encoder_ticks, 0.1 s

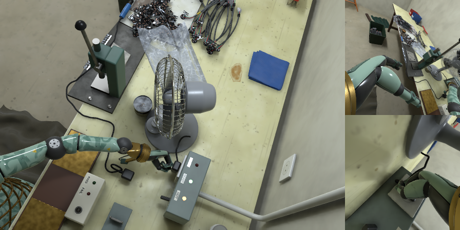R joints 78 31 -82 35 59 -20 -47, 356 -670 59, -47 -81 -35, 88 -43 -21, 0, tips 29 54 86, 17 35 53, 5 32 50. L joints 124 49 90 94 127 57 -95, 407 58 310, -20 -91 -35, -90 3 43, 81, tips 13 10 103, 18 -89 104, 3 -89 105. Torso joints 535. Camera 46 -669 1189, 42 6 -91, 37 -92 11
2936,2402,1110,2449,2718,1820,1515,0,29,54,86,17,35,53,5,32,50,3460,2601,3069,3118,3498,2702,972,81,13,10,103,18,-89,104,3,-89,105,535

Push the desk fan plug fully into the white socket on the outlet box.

2917,2459,1072,2361,2704,1769,1584,0,29,55,86,18,35,53,5,39,61,3462,2593,3067,3116,3495,2701,977,81,13,10,103,18,-89,104,3,-89,105,534
